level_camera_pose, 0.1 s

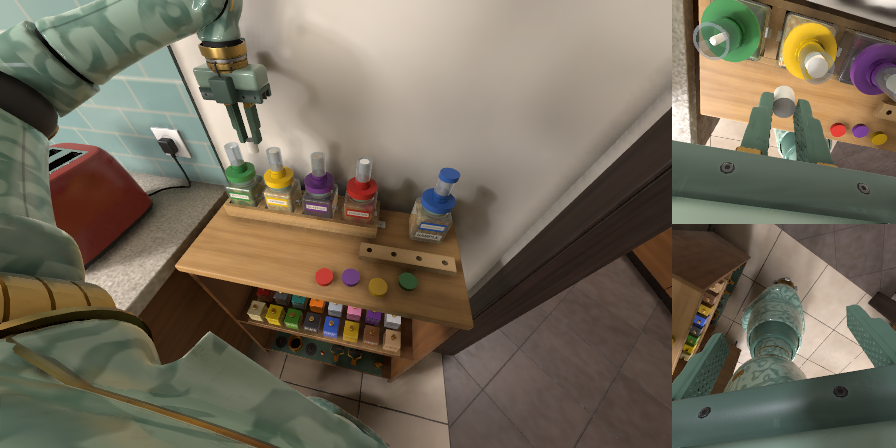R 403 137 -39, 1 100 0, 55 -1 -83, 110. L -177 222 443, 0 100 -1, 98 0 -19, 20. Base. Head 27 48. Camera 461, 0 74 67, 100 0 0
R601534240501600500555499417110 L456556361500600499598500481020 B500500500 E500500

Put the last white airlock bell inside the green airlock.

L445555368500600500598500481018
